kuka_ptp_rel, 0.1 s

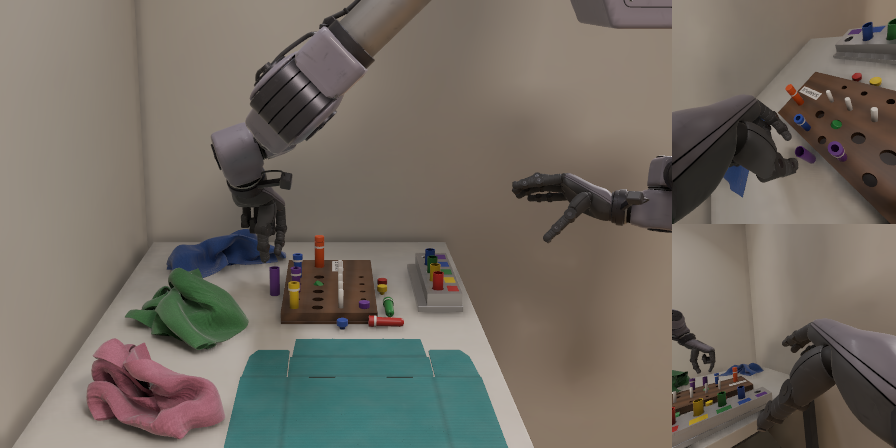R joints 16 -7 59 91 -66 -66, 489 61 132, -6 89 -44, 70 35 62, 96, tips 15 -12 123, 26 105 124, 5 106 125, -16 106 122, -40 102 103. L joints -10 46 83 66 -42 -31, 407 536 81, 0 0 -100, -96 28 0, 15, tips 15 -26 125, 22 -68 126, 5 -43 74, -11 -40 66, -27 -38 59. Torso joints 708. Base. Camera -1129 424 533, 97 0 -25, 0 -100 0

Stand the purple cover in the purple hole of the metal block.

R: PTP_REL {A1 0.07, A2 -0.05, A3 -0.13, A4 0.02, A5 0.02, A6 -0.07}
L: PTP_REL {A1 1.02, A2 -1.11, A3 -1.60, A4 -0.11, A5 -0.10, A6 -1.51}
L: GRIP(15.2)
